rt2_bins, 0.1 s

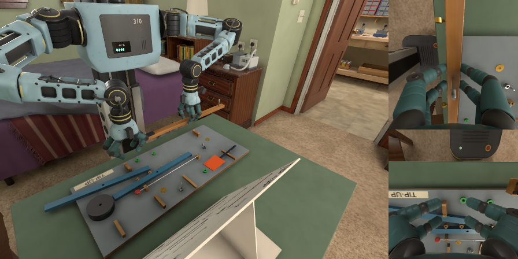R 360 -184 836, 0 0 -100, -1 100 0, 36, tips 19 -25 110, 19 27 112, -19 27 112, -19 -27 112. L 320 134 843, 0 0 -100, 100 0 0, 18, tips 19 18 131, 19 -17 131, -19 -17 130, -19 17 131. Base. Camera 883 -379 1274, -60 58 -54, 68 73 3

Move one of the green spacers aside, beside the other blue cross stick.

0 126 133 125 128 128 115 195 128 129 128 128 128 128 128 128 128 128 128 128 128 128 128 128 128 128 247 128 128 128 128 128 128 128 128 128 128 128 128 128 128 128
